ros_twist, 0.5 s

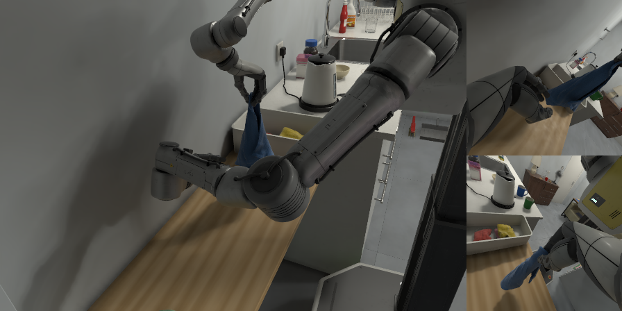R 500 85 377, 6 -12 -99, -77 -64 3, 0, tips 18 48 133, 18 63 136, 6 57 134, -11 55 131. L 547 202 206, -67 -66 -34, -73 66 14, 22, tips 15 -31 134, 25 -70 135, 7 -70 135, -11 -71 131. Camera 139 1014 818, 35 -77 -54, -92 -38 -6

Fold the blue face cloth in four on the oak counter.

right_twist: {linear: {x: 0.000, y: 0.000, z: 0.000}, angular: {x: 0.00, y: 0.00, z: 0.00}}
right_gripper: {position: 0.000}
right_thumb: {thumb_x: 0.000, thumb_y: 0.000, thumb_z: 0.000}
right_index: {index_x: 0.000, index_y: 0.000, index_z: 0.000}
right_middle: {middle_x: 0.000, middle_y: 0.000, middle_z: 0.000}
right_ring: {ring_x: 0.000, ring_y: 0.000, ring_z: 0.000}
left_twist: {linear: {x: -0.009, y: -0.040, z: 0.003}, angular: {x: -0.04, y: -0.04, z: -0.14}}
left_gripper: {position: 0.024}
left_thumb: {thumb_x: 0.000, thumb_y: 0.000, thumb_z: 0.000}
left_index: {index_x: 0.000, index_y: 0.000, index_z: 0.000}
left_middle: {middle_x: 0.000, middle_y: 0.000, middle_z: 0.000}
left_ring: {ring_x: 0.000, ring_y: 0.000, ring_z: 0.000}
